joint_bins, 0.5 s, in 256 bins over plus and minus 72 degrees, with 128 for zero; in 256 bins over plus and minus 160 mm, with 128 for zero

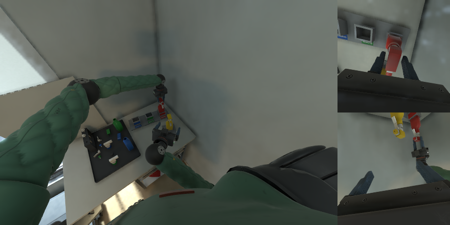R joints -7 13 -44 140 -63 -96 54, 492 -133 348, 77 -52 -36, 56 83 0, 110. L joints 81 1 -108 60 90 -70 -110, 881 -175 208, 1 0 -100, 16 -99 0, 42. Torso joints 943. Base. Camera 140 -25 899, 63 -19 -75, -29 -96 0

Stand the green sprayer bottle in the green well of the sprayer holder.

128 128 128 128 128 128 128 255 136 139 129 144 129 124 164 163 129 128 128 128
